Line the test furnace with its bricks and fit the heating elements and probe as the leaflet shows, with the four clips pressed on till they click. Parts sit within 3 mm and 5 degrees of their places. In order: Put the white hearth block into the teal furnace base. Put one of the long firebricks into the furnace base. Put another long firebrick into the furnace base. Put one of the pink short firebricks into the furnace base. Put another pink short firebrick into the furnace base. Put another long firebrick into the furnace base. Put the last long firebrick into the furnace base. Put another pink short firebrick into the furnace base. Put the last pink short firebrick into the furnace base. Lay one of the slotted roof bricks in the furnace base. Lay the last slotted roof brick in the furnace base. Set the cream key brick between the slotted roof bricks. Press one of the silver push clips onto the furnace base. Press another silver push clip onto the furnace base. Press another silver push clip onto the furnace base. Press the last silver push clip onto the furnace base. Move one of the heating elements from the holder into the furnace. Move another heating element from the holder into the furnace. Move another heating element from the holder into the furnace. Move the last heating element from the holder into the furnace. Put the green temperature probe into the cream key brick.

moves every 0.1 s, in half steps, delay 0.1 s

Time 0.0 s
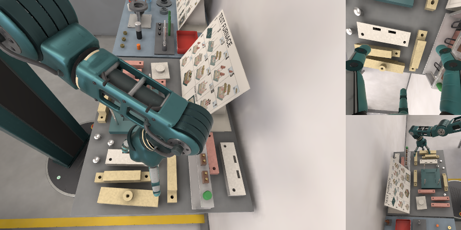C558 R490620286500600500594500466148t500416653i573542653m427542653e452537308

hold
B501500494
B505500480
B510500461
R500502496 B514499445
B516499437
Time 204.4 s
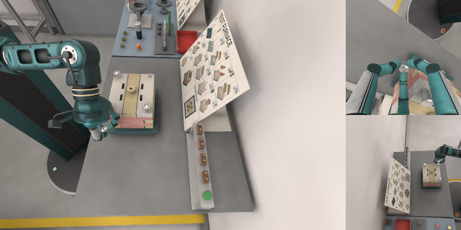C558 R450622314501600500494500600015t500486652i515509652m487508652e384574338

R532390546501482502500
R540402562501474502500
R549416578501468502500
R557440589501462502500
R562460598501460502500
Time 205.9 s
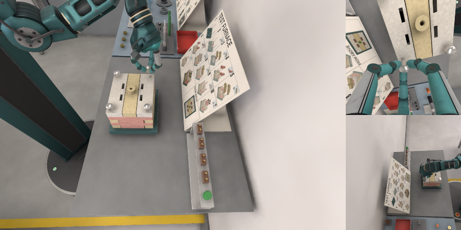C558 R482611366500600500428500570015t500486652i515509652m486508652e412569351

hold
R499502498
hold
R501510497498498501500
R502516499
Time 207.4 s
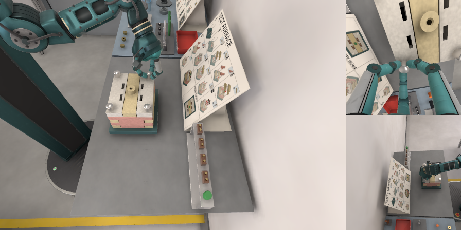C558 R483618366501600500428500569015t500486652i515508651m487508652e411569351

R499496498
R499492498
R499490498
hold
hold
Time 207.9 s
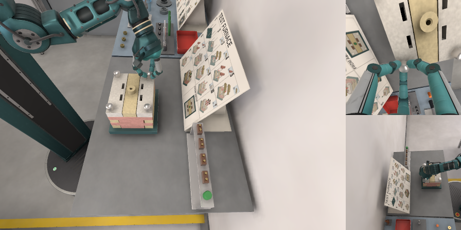C558 R483617366500600500428500569015t500486652i515508652m486508652e411569351

Rt500518490i477487486m523487485
Rt500506497i492495496m508495496
Rt500499500i501500500m499500500
Rt500499500
Rt500499499i501501499m499500499
Rt500498499i501501499m499500499
Rt500496500i503502500m498501499
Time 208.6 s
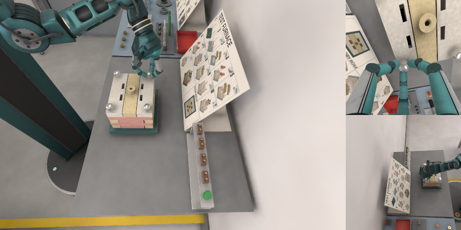C558 R483616366500600500428500569020t500483652i517510652m483510653e411569351

Rm498501499
Ri501500500m498501500
Rt500498500
R500496500
R502472499
R506444494t500496500i503502500m497502500
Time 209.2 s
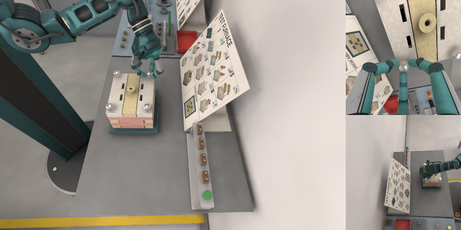C558 R483616366500600500428500569027t500478652i519511652m481511652e411569351

R526438467500494500500
R550452437500488500500
R568484414500486500500
R576514404500484500500
R579530400500482500500
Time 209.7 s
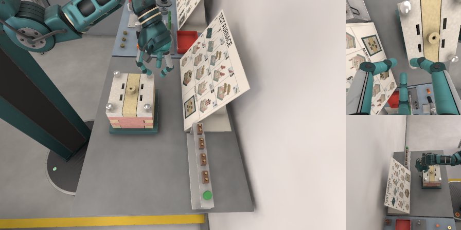C558 R492605355500600500423500564034t500475652i522513652m478512652e418567348

R580530402499482498500
R578530406499484498500
R574528411499484498500
R560524426501488497500
R544518446501490497500
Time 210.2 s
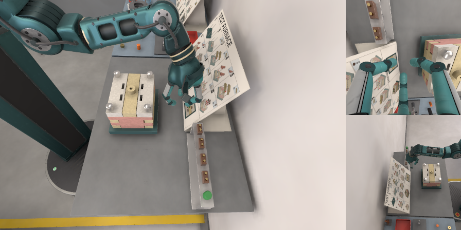C558 R513613329499600500414499551034t500475652i522513652m478513652e434558337

R522510472
hold
hold
hold
hold
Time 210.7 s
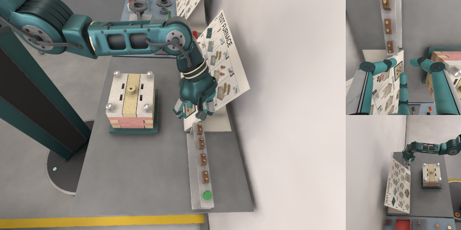C558 R518614323500600500412500548034t500475652i522513652m478513652e436557335

hold
B504500500
B516500500
B528500500
B531500500
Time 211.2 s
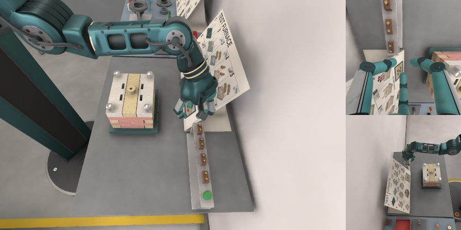C558 R520614322500600500413501548034t500475652i522513652m478513652e441557332

B522500500
hold
hold
hold
hold
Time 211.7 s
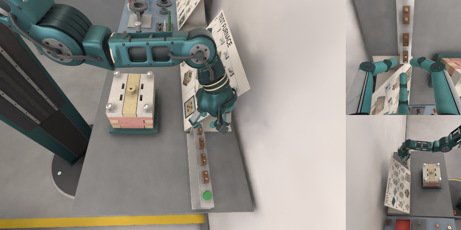C558 R528615316499600500413499548034t500475652i522513652m478513652e446557329

hold
hold
hold
hold
hold
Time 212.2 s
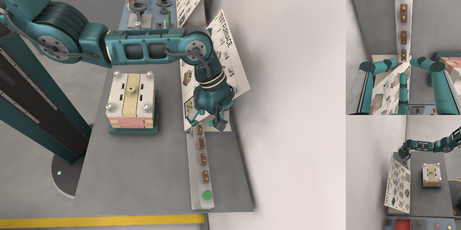C558 R527615317500600500413500548034t500475652i522513652m478513652e445557329

R493512504
R495530503
R498530501500500500500
hold
hold
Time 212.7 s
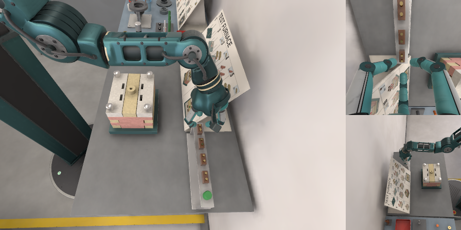C558 R526619317500600500413500548034t500475652i522513652m478513652e445557329

hold
hold
hold
R503520498
R507540496
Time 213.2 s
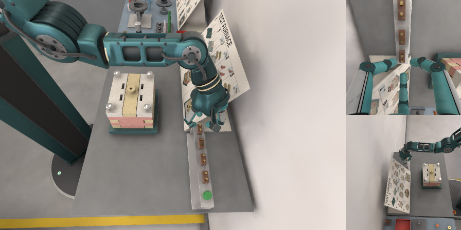C558 R526619318500600500413500548034t500475652i522513652m478513652e445557329

R505548497
R502542499t500502500i498499500m502499500
R498526501t500504500i497498500m504498500
Rt500504500
R500500500t500504500i497498500m504498500
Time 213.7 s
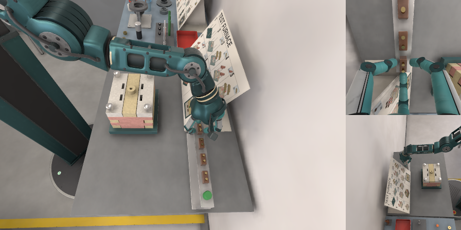C558 R527628317500600500413500548031t500477652i520512652m480512652e447555329

Rt500504500i497498500m504498500
Rt500504500i497498500m504498500
Rt500504500i496498500m504498500
Rt500504500i496498500m504498500
Rt500499500i499499500m499500500
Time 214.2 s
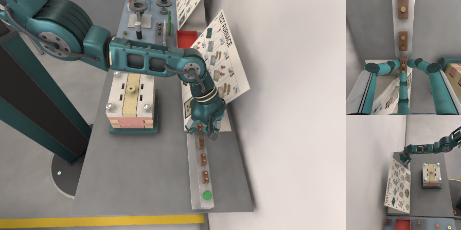C558 R527628317500600500413500548018t500483653i516509653m485508653e447555329

Rt500503499i496498498m504498498
Rt500507497i492495496m509495495
Rt500508496i491495495m510494494
R500496500t500506497i493496496m507496496
R500474500
R500450500
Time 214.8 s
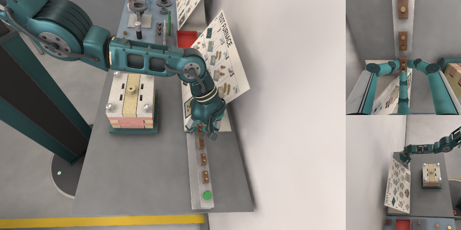C558 R527627317500600500413500548016t500484652i515508652m487508651e447556329

R500434500m507496497
R500428500t500506497i492495496
R500426500t500507497i491495496m509495496
R500424500t500508496i490494495m510494495
R495414503
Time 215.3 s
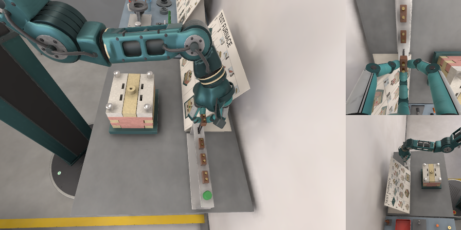C558 R527609317501600500413501548015t500484652i514508652m487508652e445557329

R485402510
R463398521
R442406532
R420426546
R406450553
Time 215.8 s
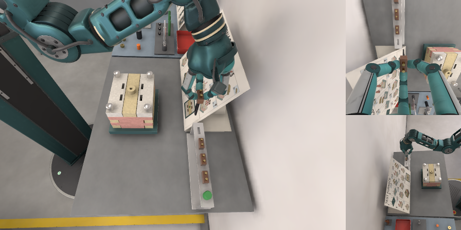C558 R516585323501600500413501548015t500484652i514508652m487508652e442559332

R397472558
R394484560
R393490563
R393492563
R394492565500500500500
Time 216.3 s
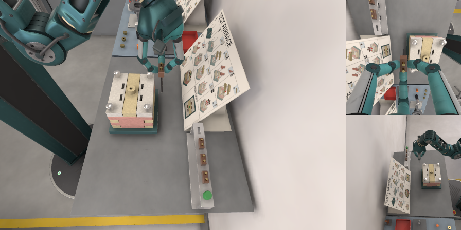C558 R489580338501600500412501548015t500484652i514508652m487508652e426568338

R398492567501500497500
R401506568502500496500
R405524563502500496500
R417552545502500503500
R435572525499500510500
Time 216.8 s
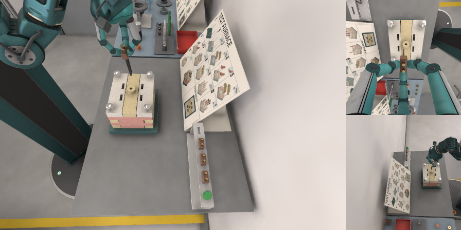C558 R464584354505600501412504548015t500484652i514508652m487508652e405573339

R460574509
R485560502
R498536501501500502500
hold
hold
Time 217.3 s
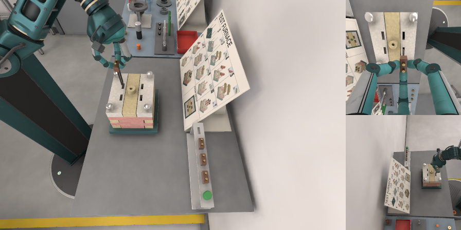C558 R459596355500600500412500548015t500484652i514508652m487508652e397574334

hold
R498500501500498500500
R498502501i490493494m509494495
R499506503i490493494m509494495
R501512502i491493494m509494495
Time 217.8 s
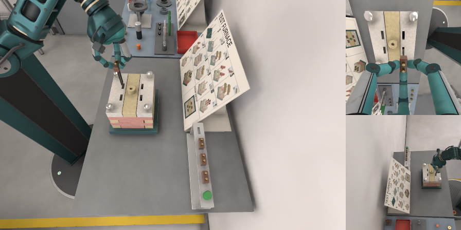C558 R459596355500600500412500548015t500484652i514508651m487508652e396574334

R500514500i491493495m509494495
R499512498i491493495m509494495
Ri491493495m509494495
R500502500i491493495m509494495
Ri491493495m509494495
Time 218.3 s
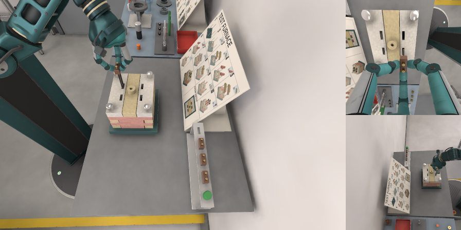C558 R459599355500600500412500548015t500484652i514508651m487508652e395574333

Ri491493495m509494495
R500500500i491493495m509494495
Ri491493495m509494495
R498504501i491493495m509494495
R498522501i491493495m509494495
R500542500i491493495m509494495
R500554500i491493495m509494495
R500556500501500497500i491493495m509494495
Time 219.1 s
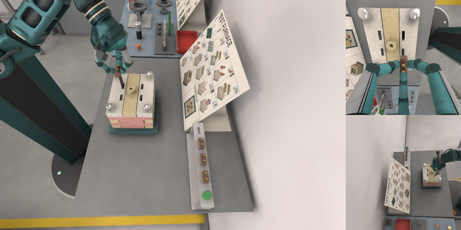C558 R459605355500600500412500548015t500484652i514508651m487508652e392574331

R500550500i491493495m509494495
R500544500i491493495m509494495
R500534500i491493495m509493495
R500524500i491493495m509493495
R500512500i491493495m509493495
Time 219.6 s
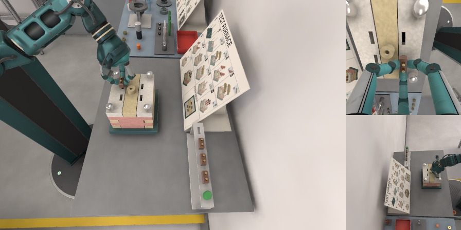C558 R459616355501600500412501548015t500484652i514508651m487508652e389574329

Ri491493495m508493495
Ri491492495m508493495
Ri491492495m508493495
Rt500506497i493494496m506495496
Rt500502499i498498499m502498499
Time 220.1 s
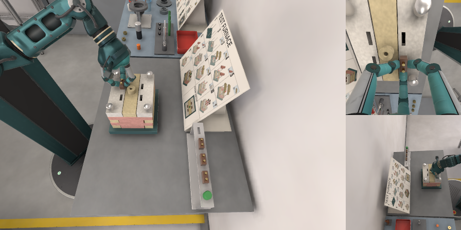C558 R459617355501600500412501548015t500484652i514508651m487507652e389574329

Rt500499500i501500500m499500500
Rt500499500i501501500m499501500
Rt500498500i501501500m498501500
hold
R500494500
R500472500
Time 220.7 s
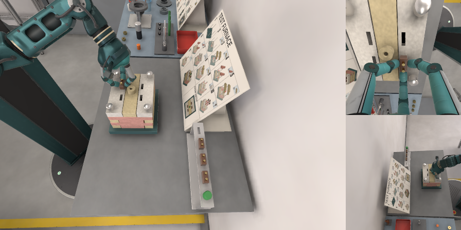C558 R459617355501600500412501548021t500481652i516509652m485509652e389574329

R502442499500502500500t500498500i503502500m497502500
R511414491500504500500t500491500i508505500m492505500
R523400476501506502500m492505501
R547412454501510502500i505503501
R570438434498514501500
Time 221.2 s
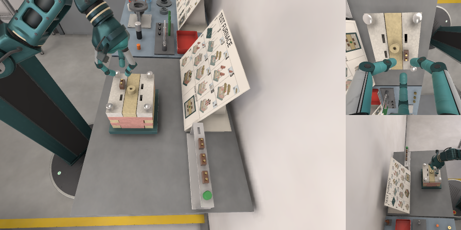C558 R462599352501600501414501550037t500473652i523513652m477513652e394574332

R584474420498518501500t500499501
R590502414498520501500
R589522413498520501500
R589528413497520499500
R588528415499520498500
